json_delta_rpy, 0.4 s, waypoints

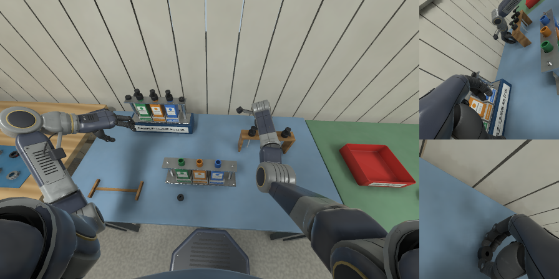R 678 -242 18, -17 -13 -98, 92 -38 -10, 18, tips 15 30 124, 23 62 125, 5 64 125, -10 40 59, -21 40 54. L 449 349 226, 32 -11 -94, -51 81 -27, 71, tips 15 -4 124, 24 -89 126, 6 -90 126, -10 -41 66, -22 -39 60. Base. Camera 108 5 661, 60 3 -80, 5 -100 0

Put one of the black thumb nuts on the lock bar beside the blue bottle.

{"right": {"position": {"x": -0.8, "y": -1.1, "z": 51.4}, "rotation": {"roll": 0.2, "pitch": -0.1, "yaw": -0.3}, "grip": 0.03, "thumb": {"thumb_x": 2.9, "thumb_y": 29.1, "thumb_z": -11.5}, "index": {"index_x": -2.2, "index_y": -14.7, "index_z": -5.1}, "middle": {"middle_x": 0.0, "middle_y": -15.0, "middle_z": -7.0}, "ring": {"ring_x": -1.0, "ring_y": 1.7, "ring_z": -2.6}, "little": {"little_x": -0.2, "little_y": 1.8, "little_z": -3.2}}, "left": {"position": {"x": 0.2, "y": -0.2, "z": 0.0}, "rotation": {"roll": 0.6, "pitch": 0.1, "yaw": 0.6}, "thumb": {"thumb_x": -0.5, "thumb_y": 0.0, "thumb_z": 0.1}, "index": {"index_x": 0.0, "index_y": -0.5, "index_z": 0.1}, "middle": {"middle_x": 0.0, "middle_y": -0.1, "middle_z": 0.0}, "little": {"little_x": 0.3, "little_y": 0.2, "little_z": -1.5}}, "base": {"forward": -0.6, "left": 0.2, "turn_left": 0.0}}
